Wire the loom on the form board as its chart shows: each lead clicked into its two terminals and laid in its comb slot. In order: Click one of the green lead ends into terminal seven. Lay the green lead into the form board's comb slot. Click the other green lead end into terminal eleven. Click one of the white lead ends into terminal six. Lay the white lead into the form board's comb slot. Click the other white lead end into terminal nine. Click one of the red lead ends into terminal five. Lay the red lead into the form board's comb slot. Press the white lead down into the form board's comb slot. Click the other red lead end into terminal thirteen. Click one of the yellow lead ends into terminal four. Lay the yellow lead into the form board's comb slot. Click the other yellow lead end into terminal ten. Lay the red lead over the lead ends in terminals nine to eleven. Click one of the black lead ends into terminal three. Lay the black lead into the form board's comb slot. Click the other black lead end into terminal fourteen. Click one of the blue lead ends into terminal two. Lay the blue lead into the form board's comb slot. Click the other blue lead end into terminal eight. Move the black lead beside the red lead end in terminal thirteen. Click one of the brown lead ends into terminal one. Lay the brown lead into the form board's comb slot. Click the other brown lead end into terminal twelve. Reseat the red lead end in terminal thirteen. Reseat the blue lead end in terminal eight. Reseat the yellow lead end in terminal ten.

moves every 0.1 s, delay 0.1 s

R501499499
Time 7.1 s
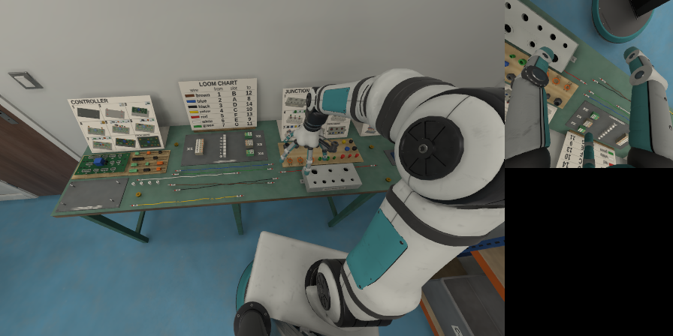C557 R558644362500600500403500524158t500410647i585472647m553573647r447573647l415472647e561530274

B501503502
B502510506
B504521511
B507531517
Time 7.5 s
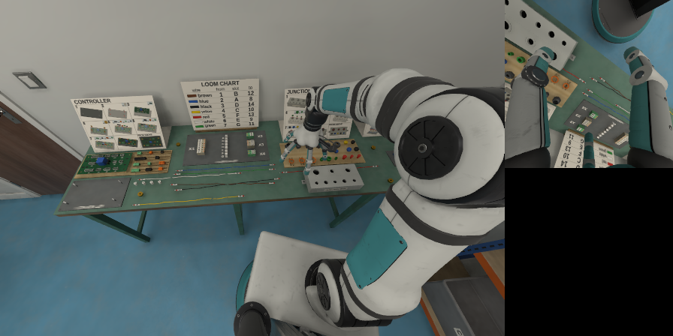C557 R558644362500600500403500524158t500410647i585472647m553573647r447573647l415472647e560530275

B509541522
B510549526
B511556530
B512561534
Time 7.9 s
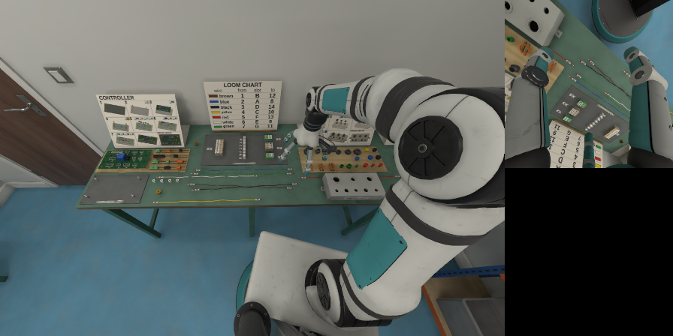C557 R558644362500600500403500524158t500410647i585472647m553573647r447573647l415472647e564530273

B513564536
B514566536
B513567536
B513566536
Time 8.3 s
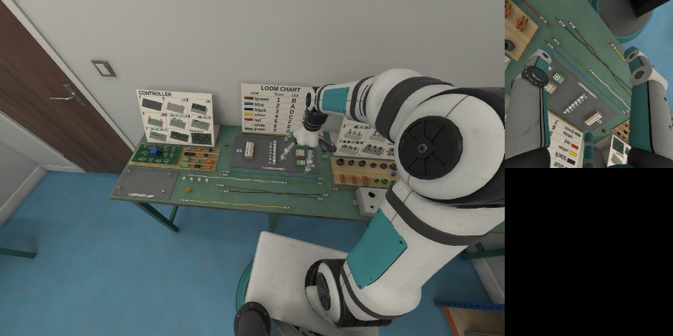C557 R558644362500600500403500524158t500410647i585472647m553573647r447573647l415472647e561530274

B512562534
B511556532
B510550528
B509543523
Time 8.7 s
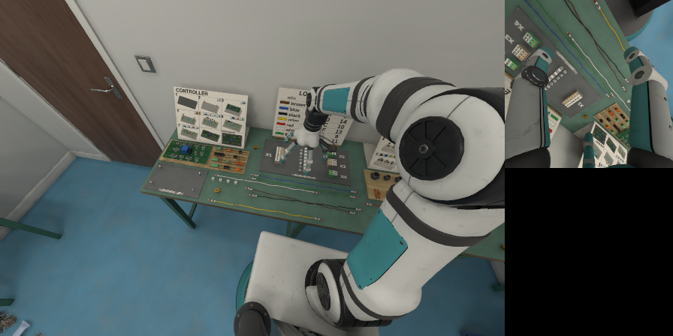C557 R559644362500600500403500524158t500410647i585472647m553573647r447573647l415472647e562529274

B507534518
B505523513
B503513508
hold
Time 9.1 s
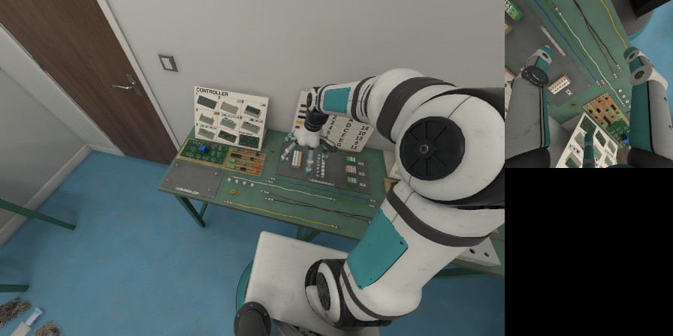C557 R559644362500600500403500524158t500410647i585472647m553573647r447573647l415472647e563529273

hold
hold
hold
hold
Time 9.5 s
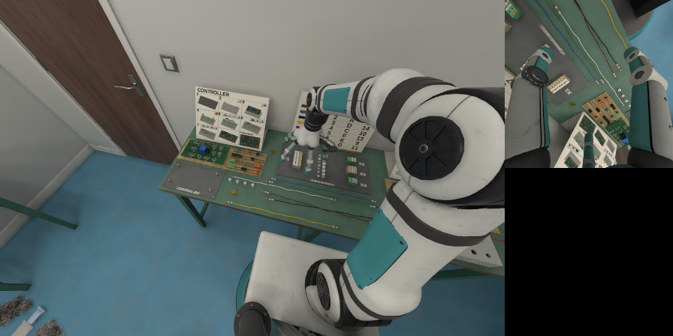C557 R558644362500600500403500524158t500410647i585472647m553573647r447573647l415472647e561530274

R500497499
R501491498e500492500
R502482498e500483500
R501477499e500478500
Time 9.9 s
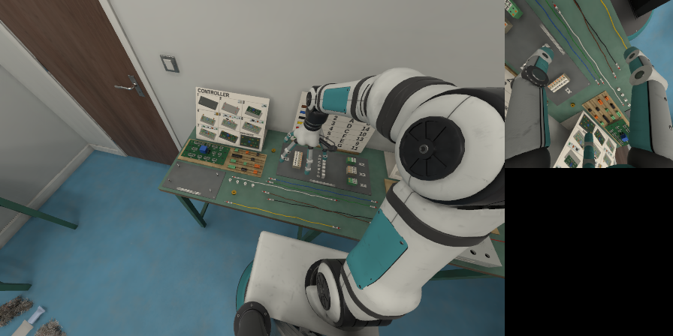C557 R559643362500600500403500524158t500410647i585472647m553573647r447573647l415472647e561531274

R501477499e500479500
R501480499e500480501
R501487498e500486502
hold
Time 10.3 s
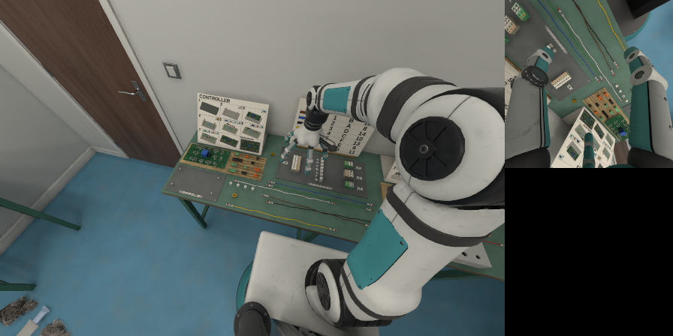C557 R559644362500600500403500524158t500410647i585472647m553573647r447573647l415472647e561530274

hold
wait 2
R501499499
Ri502500499l498500499
Ri509497496l491497496
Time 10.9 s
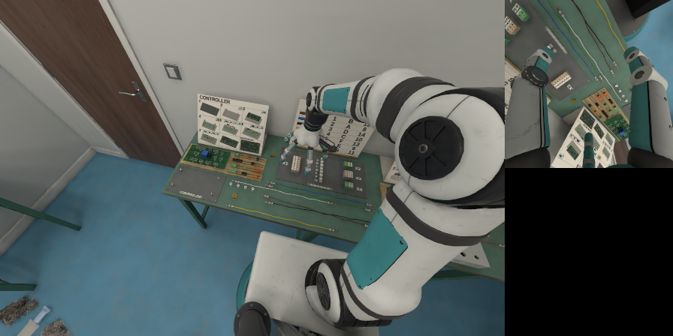C557 R559644362500600500403500524158t500410647i586472647m553573647r447573647l414472647e561530274

Ri513496493l487496493
Ri516495491l484495491
Ri513496492l487496492
Ri512496491l488496491
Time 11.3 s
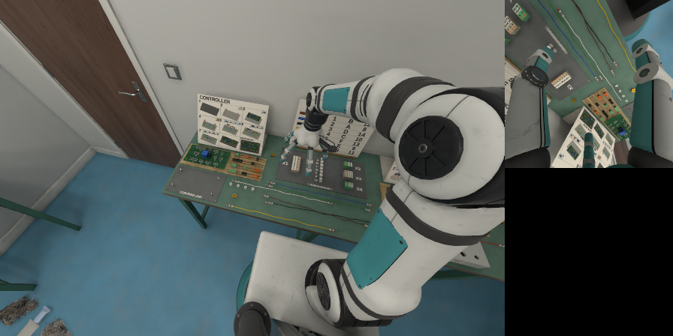C557 R559644362500600500403500524158t500410647i603467638m553573647r447573647l397467638e561530274

Ri510496491l490496491
hold
hold
R513515510500514500500t500503500i502500499m498497500r502497500l498500499
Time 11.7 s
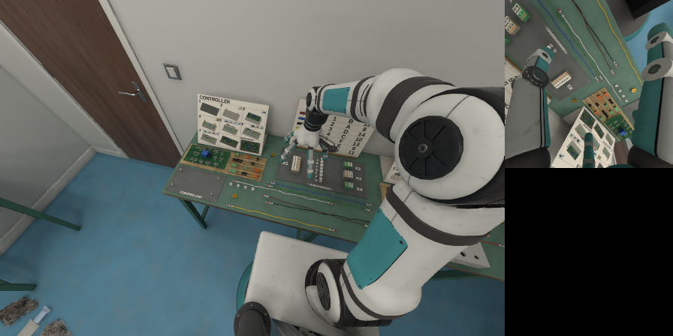C557 R559644362500600500403500524158t500410647i612463629m553573647r447573647l388463629e561530274

R526531522500527500500t500507500m496494500r504494500
R530540526500532500500t500510500m494493500r506493500
R526541523501531500500t500510500m494492500r506492500
R521542518501530500500t500509500m494492500r506492500
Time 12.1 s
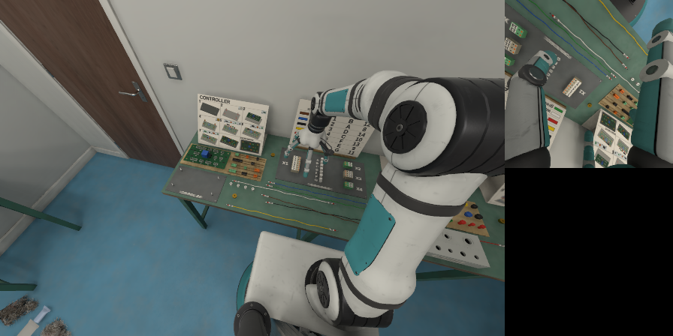C557 R569660372500600499422500563142t500421647i613463629m546564647r454564647l387463629e565537290

R518541515501529500500t500507500m494492500r506492500
R515542512501528500500t500505500m494491500r506491500
R513544510501527500500t500505500m494491500r506491500
R512545509501527499500t500506500m494491500r506491500
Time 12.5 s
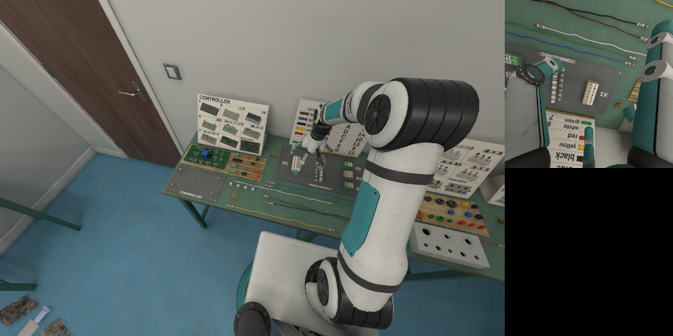C557 R575676378499600499451500587122t500428647i613464629m540555647r460555647l387464629e568547304

R511545508501527499500t500507500m493491500r507491500
R510545507501527500500t500508500m493491500r507491500
R509542507501525500500t500508500m493491500r507491500
R506526504500516500500t500508500m493491500r507491500
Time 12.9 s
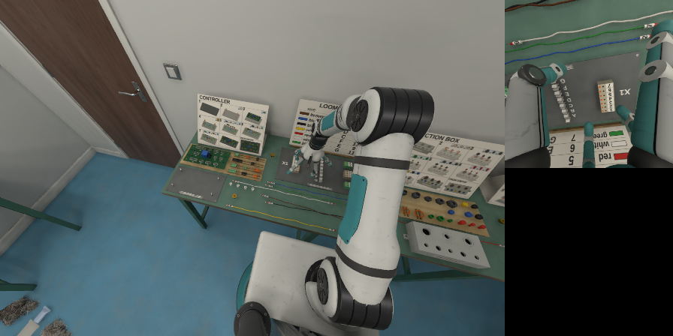C557 R579696382500600500489500599098t500437647i613464629m532544647r468544647l387464629e571559315

Rt500508500m493491497r507491497
R501498498t500509500m493490493r507490493
Rt500510499m493491489r507491489
Rt500510499m494491489r506491489
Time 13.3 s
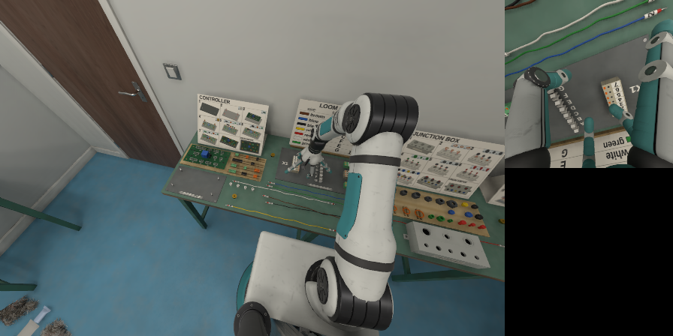C557 R580700383500600499498501600071t500448647i613464629m523532642r477532642l387464629e572560316

Rt500510495m494492493r506492493
R501499499t500511491m494492496r506492496
R502498499t500511489m494492499r506492499
Rt500510491m494492499r506492499
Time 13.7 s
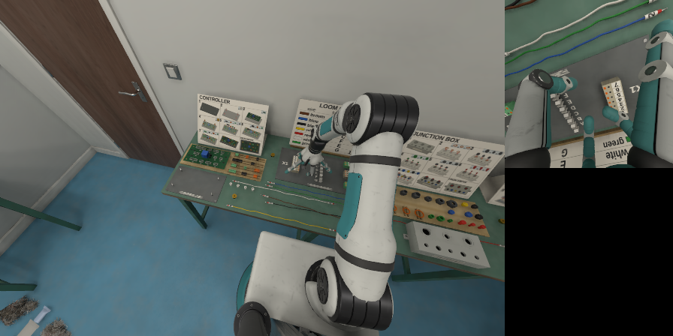C557 R580700383500600500498500600045t500463640i613464629m516522633r484522633l387464629e572560316

Rt500510495m497495500r503496500
R500499498t500508498m497495500r503495500
Rt500507499m498497500r502497500
Rt500505500
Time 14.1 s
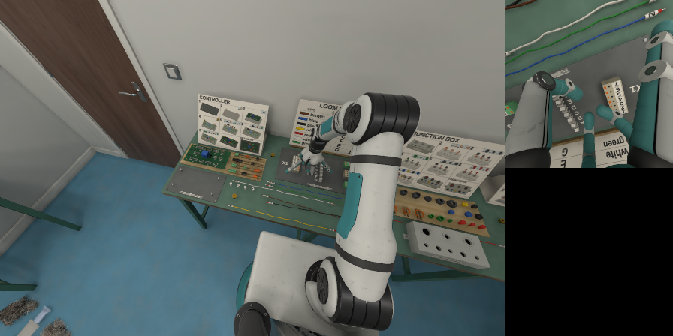C557 R580700382500600500498500600026t500475633i613464629m511515633r489515633l387464629e572560316

Rt500506500
R501499499t500505500
Rt500501499m500499499r501499499
Rt500501500m500501500r500501500
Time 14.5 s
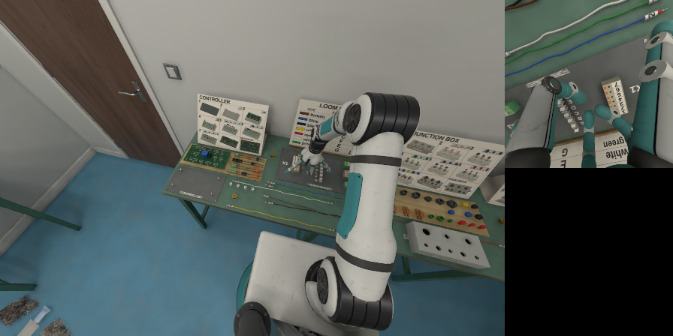C557 R580700383500600500498500600019t500481632i613464629m510513632r490514632l387464629e572560316

Rt500502500m500501500r499500500
Rm500501500r499500500
hold
R498496497
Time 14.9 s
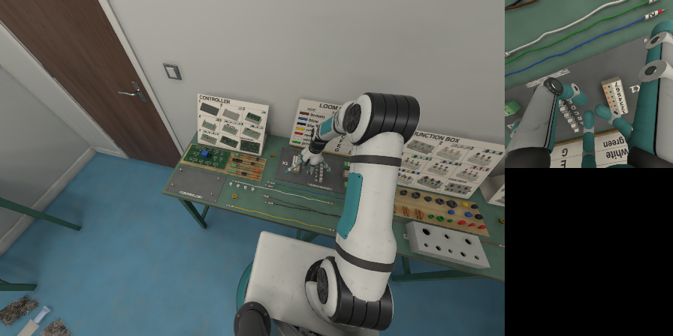C557 R580700383500600500498500600018t500483632i613464629m510514632r490514632l387464629e572560316

R490486493
R480480488501502500500
R469485483501505500500
R462494479500508500500
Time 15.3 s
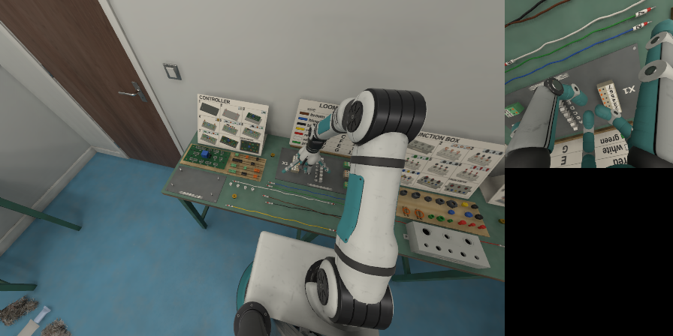C557 R572694378500600501502499600018t500483632i613464629m510514632r490514632l387464629e567554312

R459502478500509500500
R459509477500509501500
R463516480500508501500
R469521483500508501500m500499500
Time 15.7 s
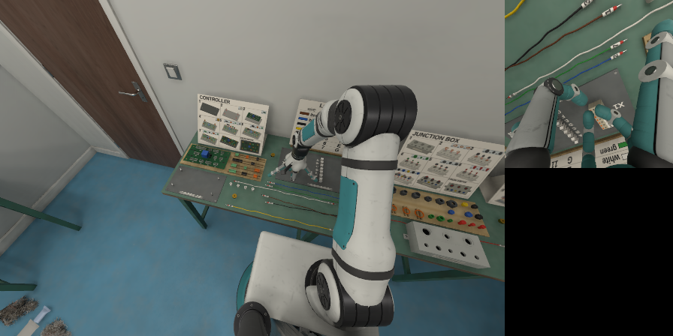C557 R553699368500600500516500599018t500483632i613464629m510514632r490514632l387464629e559552310

R474526485500508500500
R479528487500507500500
R485526490500504501500
R491520494500502501500
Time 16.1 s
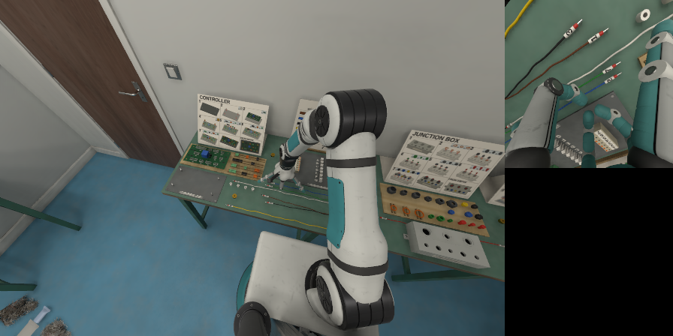C557 R545711364500600500525500597018t500483632i613464629m510513632r490514632l387464629e553558315

R497510497
hold
hold
hold
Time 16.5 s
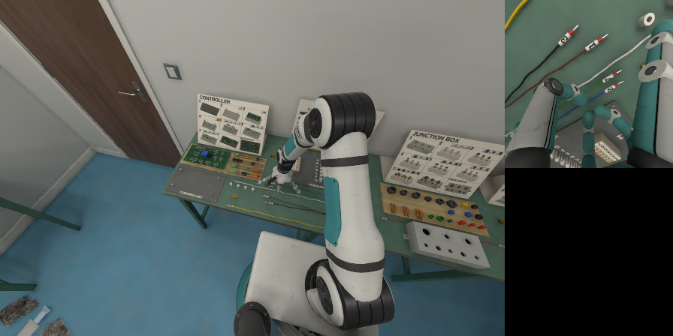C557 R545713364500600500525500597018t500483632i613464629m510513632r490514632l387464629e552560316

R491506502501503500500t500502500m499498500r502499500
R482513506500506500500t500502499m499499499r501499499
R478516507500507500500t500508494i498500502m495494495r505494495l502500502
R481514506500507500500t500502500i500499500m499498500r501498500l500499500
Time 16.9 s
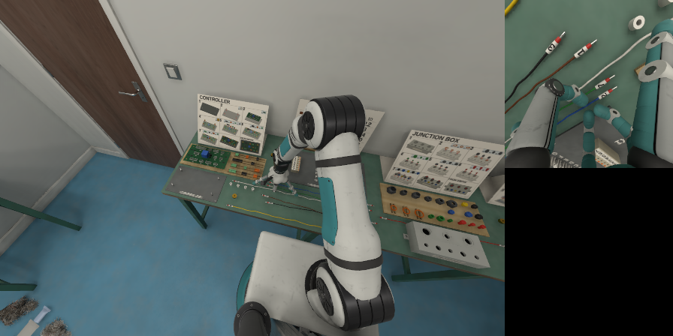C557 R538717366500600500532500595012t500487630i613464629m508511631r492512631l387464629e548565319

R487512503t500503498i499500501m498497498r502497498l501500501
R493510502501502501500t500508495i497501503m495494495r505494495l503501503
R497510500t500498501i501500499m500501501r500501501l499500499
R500509500500501500500t500501500i499501501m498499499r502498499l501501501
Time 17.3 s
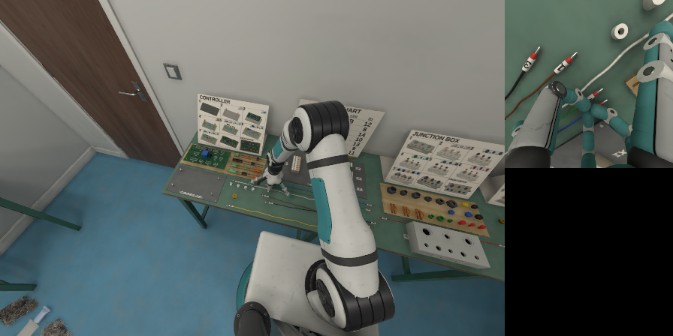C557 R534723367500600501536499593002t500492627i611464631m507507629r493508629l389464631e545569321

R501507499t500494505i502500498m501504503r499503503l498500498
R500504499i503499497m501503503l497499497
R500503499r499502502
R501505499t500496504i505498495
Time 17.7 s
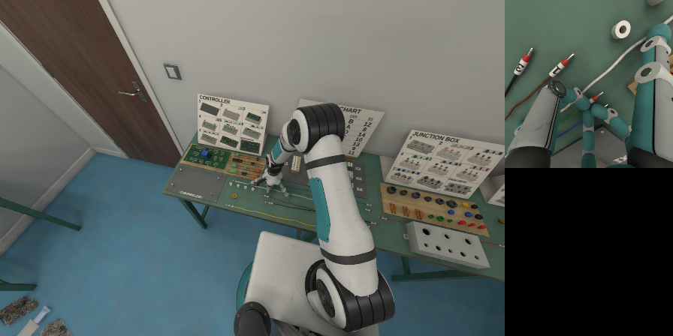C557 R534725368500600500537500593008t500489630i611464631m507509631r492510631l389464631e545571322

R501505499i503499497
Rt500497504m502503503
Rt500496505i501500499r500502502
Rm502504504
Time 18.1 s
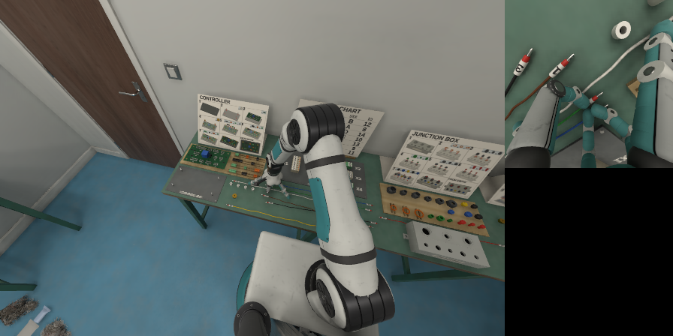C557 R534725368500600501537499593009t500486634i612464630m507508630r492509631l388464630e545571323

Rt500500501m503505505r500503503
hold
Rt500500499m503506506r500504504
Rt500500499m503507506
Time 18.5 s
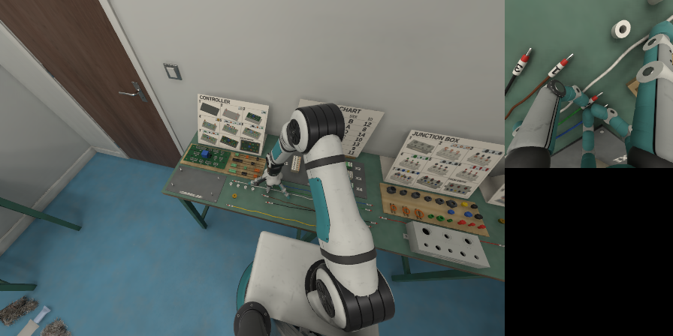C557 R534725368500600501537499593009t500486633i612464630m507509630r492509631l388464630e545571323

R501501498m504507506r500505503
R501494498500500500500r500505504
R501491499m504507506
R501493499r500499500
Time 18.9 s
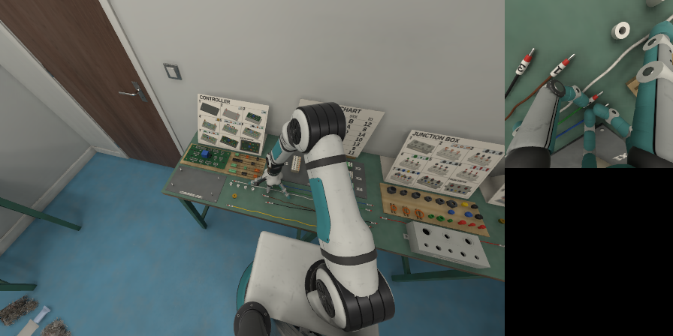C557 R534722367500600501537499593016t500486633i612464630m510515637r492514635l388464630e545569321

Rm499498498r500498498
Rm498495496r500497498
Rm498495496r500498498
Rr500499499
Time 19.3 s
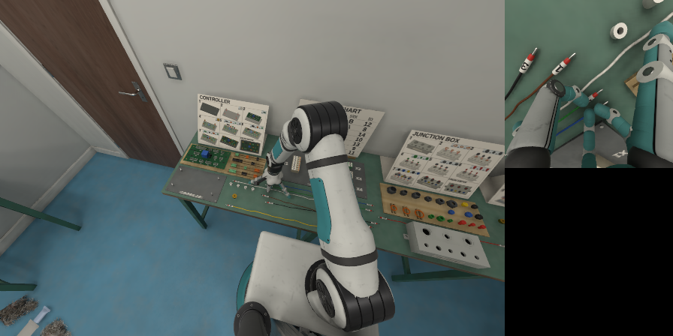C557 R534722367500600501537499593012t500486633i612464630m509512634r492511633l388464630e545569321

Rt500499500m500500499r499501499
R501498499500494500500t500497500m501503500r498503500
R501497499500487501500
R501497498500484501500m501502500
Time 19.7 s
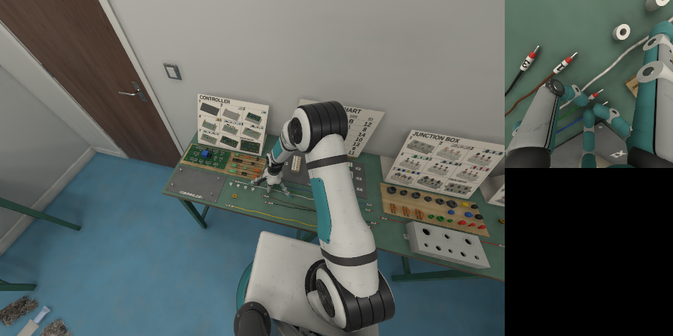C557 R534722367500600501525499597017t500483633i612464630m509514633r491513633l388464630e545568321

R501498498500484500500
R500498498500484500500
R500498499500484500500
R501500499500486500500
